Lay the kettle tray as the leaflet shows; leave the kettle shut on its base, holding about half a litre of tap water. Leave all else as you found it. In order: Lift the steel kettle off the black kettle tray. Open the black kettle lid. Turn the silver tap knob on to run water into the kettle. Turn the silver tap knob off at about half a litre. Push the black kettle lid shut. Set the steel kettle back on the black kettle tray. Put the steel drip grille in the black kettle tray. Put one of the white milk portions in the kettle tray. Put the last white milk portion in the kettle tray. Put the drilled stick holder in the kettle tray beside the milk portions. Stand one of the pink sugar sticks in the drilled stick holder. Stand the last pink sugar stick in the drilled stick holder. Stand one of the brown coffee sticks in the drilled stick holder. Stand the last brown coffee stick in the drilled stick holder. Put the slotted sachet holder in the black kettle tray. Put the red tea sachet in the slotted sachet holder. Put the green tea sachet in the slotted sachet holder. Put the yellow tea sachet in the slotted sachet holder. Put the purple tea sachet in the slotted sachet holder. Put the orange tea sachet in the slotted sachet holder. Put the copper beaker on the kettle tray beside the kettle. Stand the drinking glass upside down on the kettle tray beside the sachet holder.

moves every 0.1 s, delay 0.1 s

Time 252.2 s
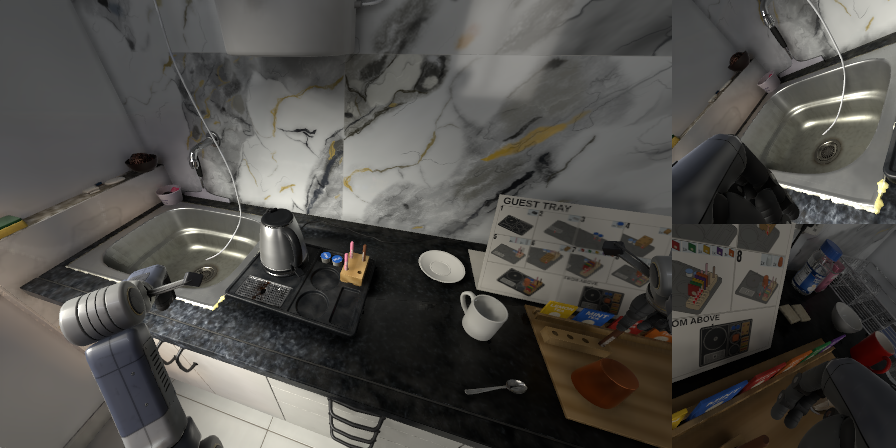C538 R660626323500600502597500523029t515525624i523568625m506569625r490540567l478539560e613609248 L402620335488597521548525416000t521456580i517452625m506456574r490460566l478461560e442640264

hold
R498499499
hold
R498499499
hold
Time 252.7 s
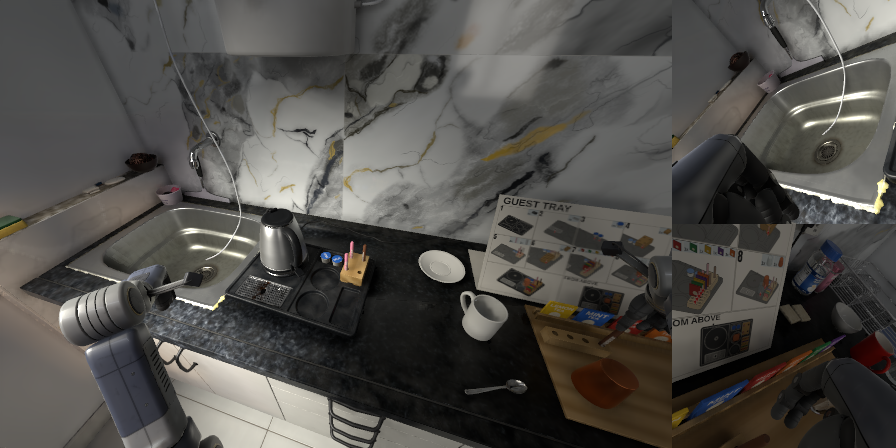C538 R660626323500600501597499523029t515525624i523568625m506569625r490540567l478539560e613609248 L402620335488597522548525416000t521456580i517452625m506456574r490460566l478461560e442640264

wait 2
R499511500500501500500t500504500i500495500m500496500
R499523500
R499523500t500504500i500495500m500496500
R500515499t500504500i500495500m500496500
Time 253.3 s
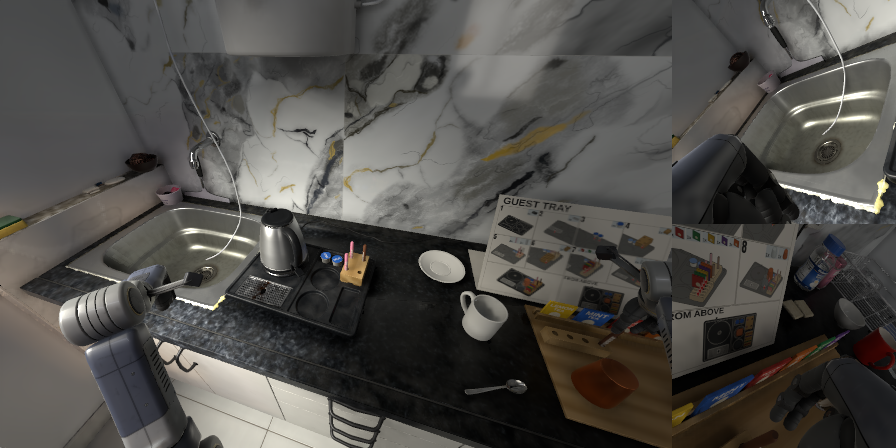C538 R660631324500600501598500522022t515528624i523565625m506566625r490540567l478539560e612612248 L403620335488597522548525416000t521456580i517452625m506456574r490460566l478461560e442640264

R500507499i500495500m500496500
Rt500503500i500495500m500496500
Rt499504500i500495500m500496500
Ri500495500m500496500
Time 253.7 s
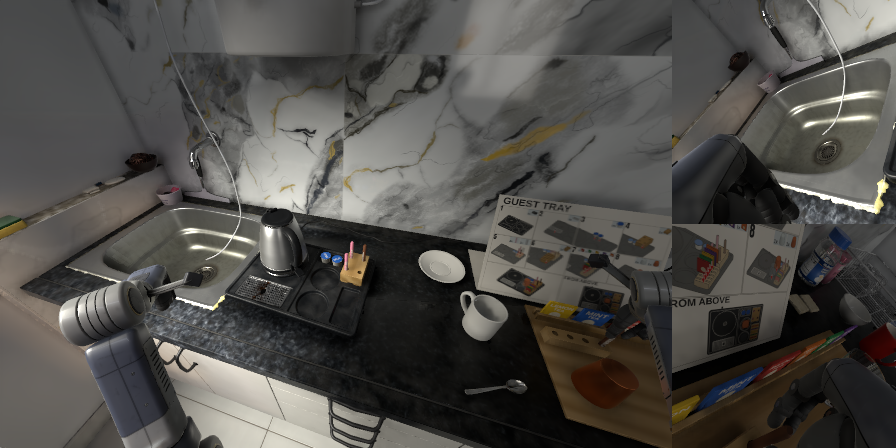C538 R660636324500600501598499522013t516532624i523559626m506561625r490540567l478539560e610614247 L402620335488597522548525416000t521456580i517452625m506456574r490460566l478461560e442640264

R499499499t500504500i500494500m500495500
Rt500504500i500495500m500495500
Rt500502500m500495500
R499498499t500503499i500498499m500499499r500500499l500500499
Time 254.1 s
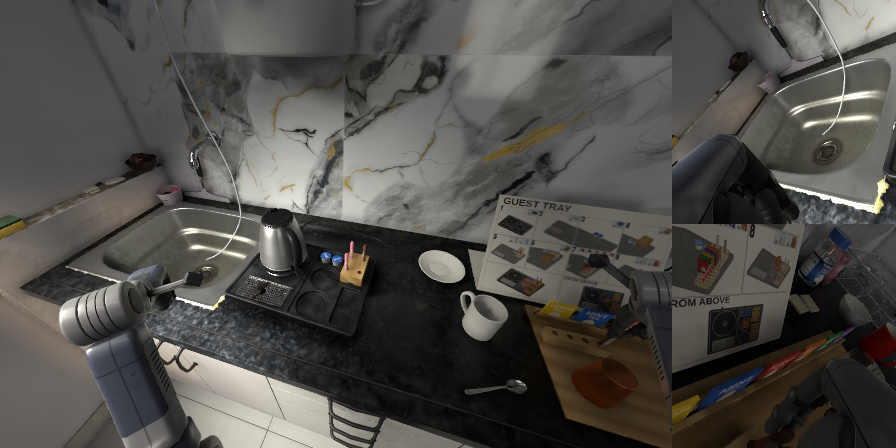C538 R660636324500600501598499522004t515535625i524553626m506556626r490540567l479539560e610614247 L402620335488597522548525416000t521456580i517452625m506456574r490460566l478461560e442640264

R499489499t501508497i499497498m500498498r500500497l500500498
R499478499t501513496i499496498m500496497l501500497e508489502
R499470499t501511496r500500497e510485504
R498466499t501510497i499495498m500494497r500500497l501501497e510484506
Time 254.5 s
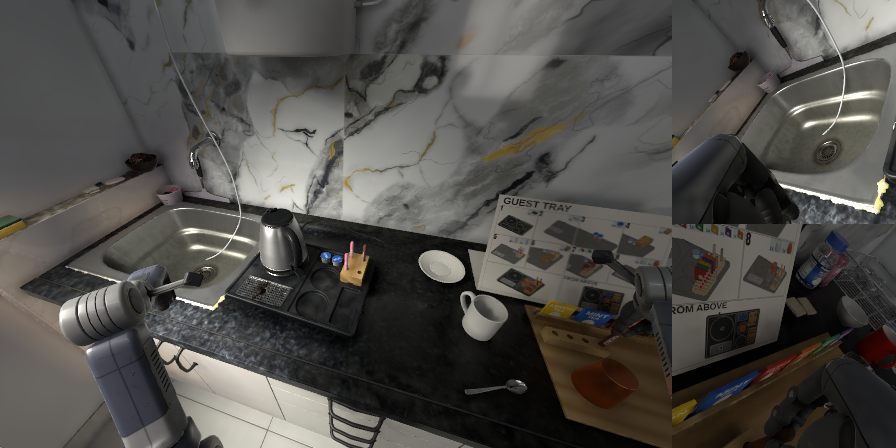C538 R660631324500600501598499522002t515537624i524551625m506556625r490540564l479539558e612612248 L402620335488597521548525416000t521456580i517452625m506456574r490460566l478461560e442640264

R495458501m499493497r500500497e512480509
R489453503500498500500r500500497l500500498e512477511
R473463509500493500500r500500497l500500498e506485511
R457479515501489499500e500496510
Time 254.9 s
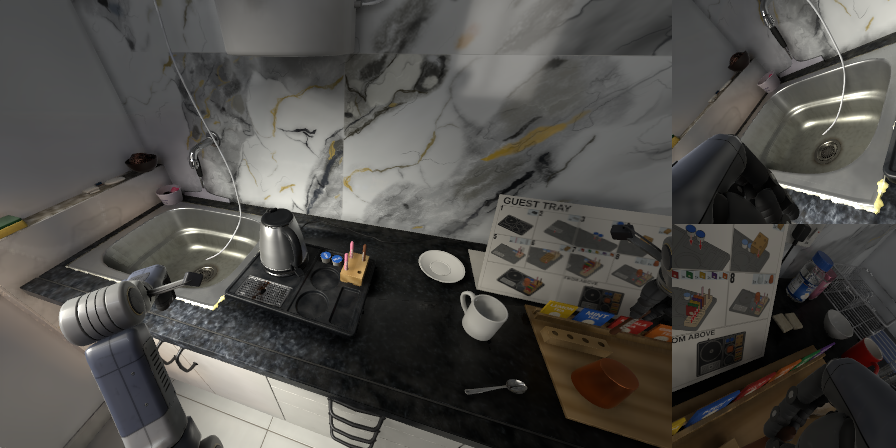C538 R658614324500600502597499523000t515538624i524550625m506556625r490540561l479540555e616603251 L402620335488597522548525416000t521456580i517452625m506456574r490460566l478461560e442640264

R449491518501487499500i499497499r500501497l500501498e496504511
R447496519500487500500e495505513
R447498519500487500500e494504515
R447498518501487500500t500508497r500501499l500501498e494503516
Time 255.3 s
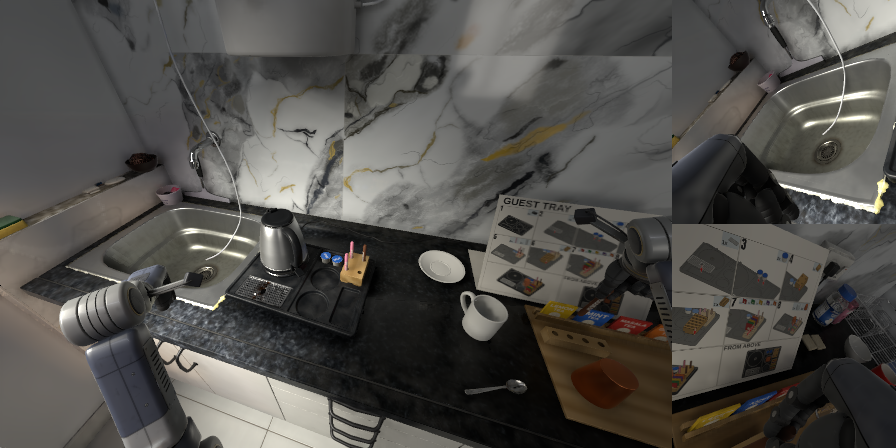C538 R638609332501600503591498540000t516539624i524550625m506556625r490541557l478541552e616603256 L403620335488597521548525416000t521456580i517452625m506456574r490460566l478461560e442640263

R447498518501487500500e494502518
R447498519500487500500e493501521
R447498519500486499500m500492496r499502499e492499523
R447498519501486499500e491499524
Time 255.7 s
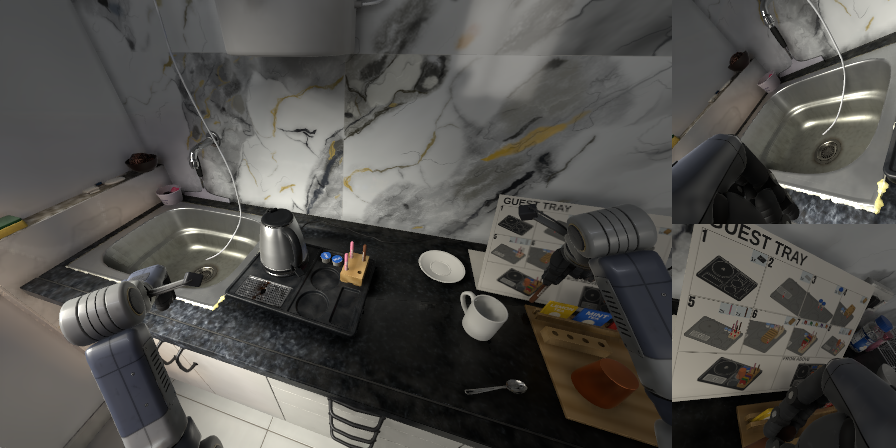C538 R615608341501600503582497558000t516538623i524550625m506556625r490541556l478542551e613604264 L403620335488597522548525416000t521456580i517452625m506456574r490460566l478461560e442640264

R448498518501487500500e490498525
R448498518500487500500e488496526
R447498519500487500500e487495527
R447498519501487500500e485494528
